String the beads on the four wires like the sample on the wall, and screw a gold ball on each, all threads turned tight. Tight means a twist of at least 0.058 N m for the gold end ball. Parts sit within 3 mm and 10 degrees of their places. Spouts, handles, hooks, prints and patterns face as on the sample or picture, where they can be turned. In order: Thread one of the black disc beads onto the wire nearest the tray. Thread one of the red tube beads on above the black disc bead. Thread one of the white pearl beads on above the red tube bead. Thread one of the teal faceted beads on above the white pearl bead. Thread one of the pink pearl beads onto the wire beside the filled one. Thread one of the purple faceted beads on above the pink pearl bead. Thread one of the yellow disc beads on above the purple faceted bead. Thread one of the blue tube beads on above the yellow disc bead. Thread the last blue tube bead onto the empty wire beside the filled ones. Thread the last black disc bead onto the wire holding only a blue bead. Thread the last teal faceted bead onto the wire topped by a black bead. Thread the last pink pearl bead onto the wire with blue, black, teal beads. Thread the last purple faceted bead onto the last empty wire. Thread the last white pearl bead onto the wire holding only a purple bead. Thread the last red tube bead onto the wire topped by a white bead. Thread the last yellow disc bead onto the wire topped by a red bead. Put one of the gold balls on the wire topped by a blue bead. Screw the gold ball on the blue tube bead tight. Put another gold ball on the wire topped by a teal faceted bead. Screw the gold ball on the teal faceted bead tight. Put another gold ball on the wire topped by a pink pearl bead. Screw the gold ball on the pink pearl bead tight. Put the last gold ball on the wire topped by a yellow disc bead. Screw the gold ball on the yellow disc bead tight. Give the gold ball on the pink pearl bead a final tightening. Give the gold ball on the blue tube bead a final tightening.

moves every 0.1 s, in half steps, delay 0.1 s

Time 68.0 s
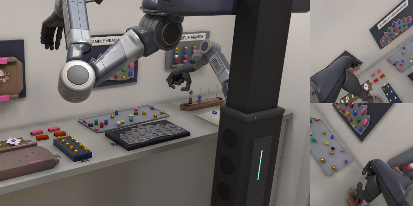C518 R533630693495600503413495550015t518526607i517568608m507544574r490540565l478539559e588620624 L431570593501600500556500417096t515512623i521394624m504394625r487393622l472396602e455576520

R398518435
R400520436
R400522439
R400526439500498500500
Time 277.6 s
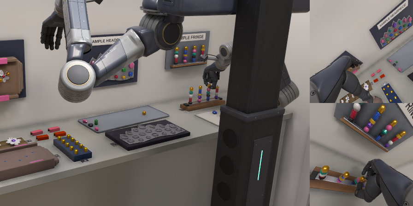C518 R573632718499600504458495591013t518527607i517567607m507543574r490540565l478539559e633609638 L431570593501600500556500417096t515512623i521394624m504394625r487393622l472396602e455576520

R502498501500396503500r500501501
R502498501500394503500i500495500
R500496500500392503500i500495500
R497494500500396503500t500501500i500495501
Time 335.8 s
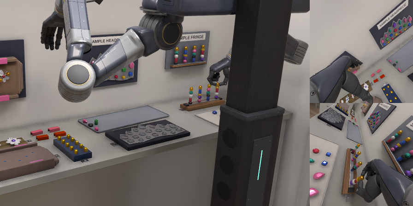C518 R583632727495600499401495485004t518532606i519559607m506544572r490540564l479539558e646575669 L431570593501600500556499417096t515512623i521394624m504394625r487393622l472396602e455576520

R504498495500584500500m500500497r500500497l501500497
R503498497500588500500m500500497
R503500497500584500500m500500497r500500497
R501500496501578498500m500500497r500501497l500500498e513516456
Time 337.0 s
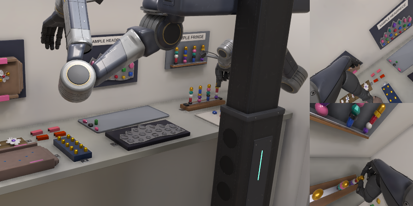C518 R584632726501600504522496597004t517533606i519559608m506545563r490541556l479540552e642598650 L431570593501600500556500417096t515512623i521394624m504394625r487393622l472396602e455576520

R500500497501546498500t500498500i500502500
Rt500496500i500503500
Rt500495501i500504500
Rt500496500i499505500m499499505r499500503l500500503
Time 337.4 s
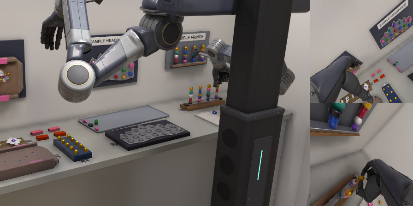C518 R584632726502600505549495587007t517531606i518562608m507544564r491541557l479540552e632602655 L431570593501600500556500417096t515512623i521394624m504394625r487393622l472396602e455576520

Rm499500506r500499504l500499503
R502498501501474498500m499501507r499500507l500499506e525490489
R502498501500442500500m500500506r500500505
R503498500500414500500l500500504e574466456
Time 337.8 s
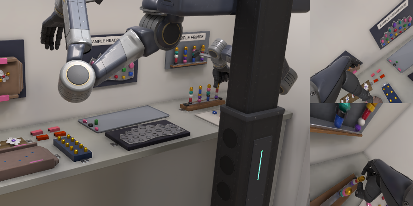C518 R584632726502600505536495593013t517527606i518567608m506544570r490540563l478539556e634602654 L431570593501600500556499417096t515512623i521394624m504394625r487393622l472396602e455576520

R501500498500394500500m500500503r500500502
R501498498499396502500
R502498501500408503500
R500498503500416503500t501504501i501495500
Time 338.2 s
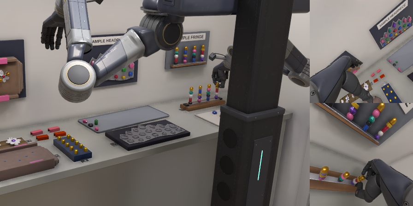C518 R584632726499600504463496593013t517527606i518567608m506544574r490540566l478539559e651591647 L431570593501600500556500417096t515512623i521394624m504394625r487393622l472396602e455576520

R500498503500422503500
R500496500500424503500t500504500i500495500
R500496500502424501500t500503500i500495500
R499496502502418501500i500495500
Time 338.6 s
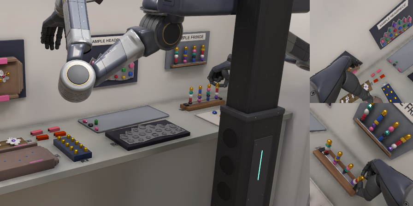C518 R584632726497600502417496556006t517531607i518562608m506544574r490540566l478539559e657578651 L431570593501600500556500417096t515512623i521394624m504394625r487393622l472396602e455576520

R497498500499410502500t500502500i500500499
R497498497499410502500t500499500i500498499e456488570
R497498497502416501500t501501499i501496498m500500499
R500498497502450501500t501503497i501494497m500500497r500500497l501500498
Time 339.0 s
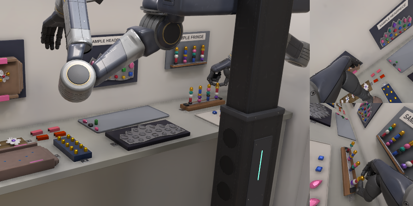C518 R583632727495600499400495493005t517532607i518561608m506544574r490540566l478539559e650576664 L431570593501600500556500417096t515512623i521394624m504394625r487393622l472396602e455576520

R503498497500514500500t500505497i501493497e509502489
R503498497501562498500m500500497r500500497l501501497
R505498497501582498500t500506498i501493498m500500497r500500497e546510434
R504498498500588500500m500500497r500500497l501500498
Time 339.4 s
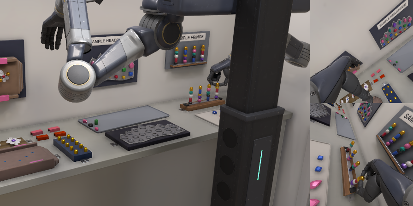C518 R583632727496600500401496510003t517533606i518559608m506544571r490540563l479540557e650577663 L431570593501600500556500417096t515512623i521394624m504394625r487393622l472396602e455576520

R504498498500586500500i501493497m500500497l500500498
R503498497502580501500m500500497r500500497l500500498e516516453
R503500497503576500500e501532462
R501500496501576498500m500500497r500501497l500501498
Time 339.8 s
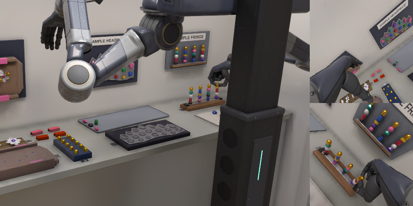C518 R584632727497600503426496567003t517533606i518559608m506544567r490540559l479540554e657578652 L431570593501600500556500417096t515512623i521394624m504394625r487393622l472396602e455576520

R501498496500580500500
R501498496502582501500m500500497l500501498
R501498496503594500500
R501498496501606498500t501504498i501494497m500501499r500501499
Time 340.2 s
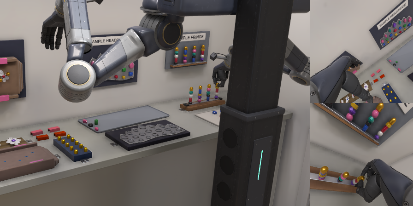C518 R584632726499600504478496598003t517533606i518559608m506544564r490541557l478541552e652590647 L431570593501600500556500417096t515512623i521394624m504394625r487393622l472396602e455576520

R501498496501602498500t500502499i500498499e416550547
R501498496501586498500t500499500i500501500m500500501r500500501l500500501
R501498496500554497500t500498500i500502500r500499501
R503500497500520497500t500497500i500503500
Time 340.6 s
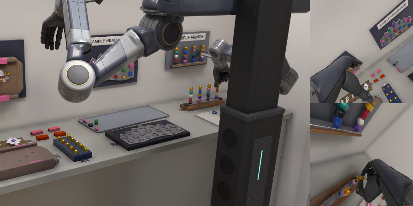C518 R584632726502600505546495589005t517533607i518560609m506544564r491541557l478541552e635601654 L431570593501600500556500417096t515512623i521394624m504394625r487393622l472396602e455576520

Rt500496500i500503500
Rt500495500i499506499m500499504r500500502l501499502
Rt500497500i499504499m500500506r500500504l501498503
R500498500500476500500m500499507l500499502
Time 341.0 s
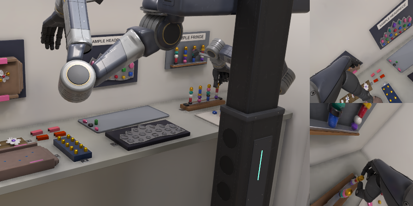C518 R585632726503600505549495587011t517528606i518565608m506543566r491540559l478541553e632602656 L431570593501600500556500417096t515512623i521394624m504394625r487393622l472396602e455576520

R500498503500444500500m500500506r499501504l501498503e547484469
R502498501500416500500m500500504r499500504l501499503
R503500500499396502500r500501503e584446456
R501498498500398503500m500500501r500500502l500500502
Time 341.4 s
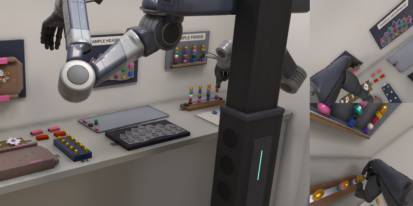C518 R584632726501600504503495600013t517527606i517566608m506543573r490541564l479539557e641599650 L431570593501600500556500417096t515512623i521394624m504394625r487393622l472396602e455576520

R500498500500410503500m500500501r500500502
R499500502500416503500t500503500i500497500l500500502
R500498503502420501500t501505500i501495500
R502496501502424501500
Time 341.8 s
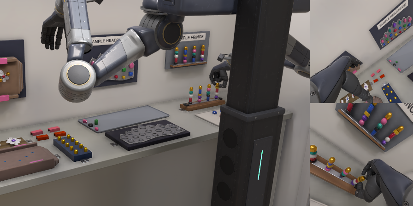C518 R584632726498600504438496579011t517528606i517565608m506543574r490541566l479539559e655583648 L431570593501600500556500417096t515512623i521394624m504394625r487393622l472396602e455576520

R502496501499426502500i501495500
R500498500499420502500t500502500i500495500
R497498497500412503500i500495500
R497498497500410503500t500502500i500500499
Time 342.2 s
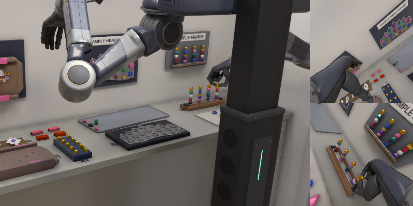C518 R584632727496600501405496530004t518532607i518561609m506543574r490541566l479539560e655577656 L431570593501600500556500417096t515512623i521394624m504394625r487393622l472396602e455576520

R497498497502414501500t500500499i500498498l500500499e455484572
R498498496502440501500t501502498i501496497m500500498r500500498l500501498
R500498497500500500500t500505497i501493497m500500497r500500497l501500497
R503498497500554500500m500500497e532510456
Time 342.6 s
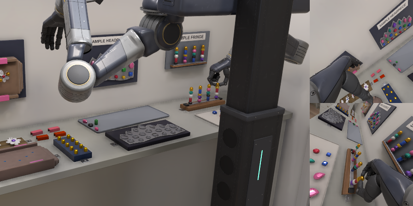C518 R583632727495600499402495481004t518532606i518559607m506543573r490541565l479539559e647575669 L431570593501600500556499417096t515512623i521394624m504394625r487393622l472396602e455576520

R505498497501580498500t500506498i501494498m500500497r500500497l501500497
R504498498501588498500m500500497r500500497
R504498498500586500500m500500497l500500497
R503498497502580501500m500500497r500500497l500500498e519510453
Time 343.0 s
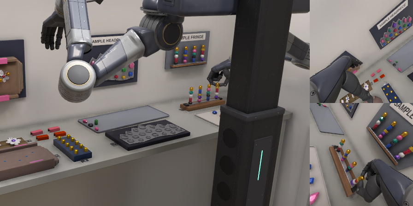C518 R584632727496600502408496539003t517533606i518559608m507543569r490541562l479539555e654577657 L431570593501600500556500417096t515512623i521394624m504394625r487393622l472396602e455576520

R501500496502578501500e504524461
R501500496500578500500i501493497m500500497r500501497l500501498
R501498496501578498500
R500498497501580498500m500500497r500501498l500501498
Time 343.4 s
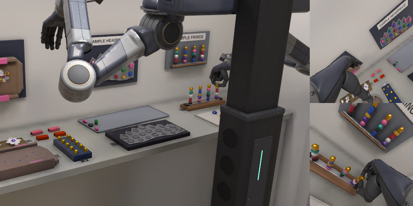C518 R584632726498600503446496584003t517534606i518559608m507543566r490541559l479540553e656581649 L431570593501600500556500417096t515512623i521394624m504394625r487393622l472396602e455576520

R500498497501590498500
R501498496501606498500i501494497m500501498r500501499
R501498496503604500500t501502499i501497499m500501500
R501498496501590498500t499500500i500500499m500500501r500500501l500500501e425536549
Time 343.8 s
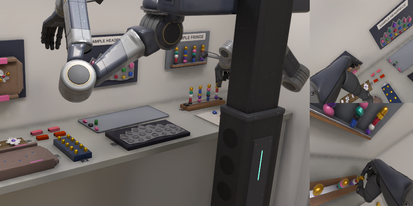C518 R584632726500600504515496599003t517533606i518559608m507544563r490542557l478540552e644597649 L431570593501600500556500417096t515512623i521394624m504394625r487393622l472396602e455576520

R501498496501560498500t500498500i500502500r500499501
R501500498501526498500t500497500i500503500
R501498498500506497500t500496500i499503500
Rt500495500i499506499m500500503r500500502l500500502
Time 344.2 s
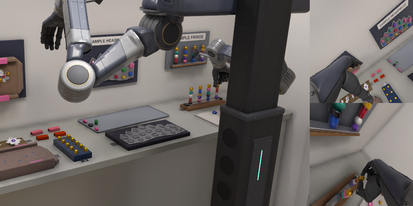C518 R584632726502600505549495587007t517531606i518562609m507544564r490541558l478540552e633602655 L431570593501600500556500417096t515512623i521394624m504394625r487393622l472396602e455576520

Rt500497500i499504499m500500506r500498503l501498503
R503500500500484500500m500500506r500499506l501499505
R502500501500452500500m500500506e541488470
R502500501500422500500m500500504
